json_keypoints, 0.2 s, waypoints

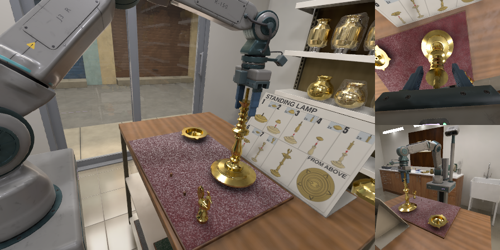R 644 -12 273, 0 0 -100, -23 -97 0, 62. Camera 198 -387 447, 49 77 -40, 85 -52 6
{"arm": {"points": [644.0, -12.1, 393.2, 653.4, 28.2, 273.3, 634.5, -51.6, 273.1]}}

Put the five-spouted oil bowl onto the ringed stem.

{"arm": {"points": [650.9, -5.2, 427.0, 660.2, 35.1, 307.1, 641.7, -44.8, 306.9]}}
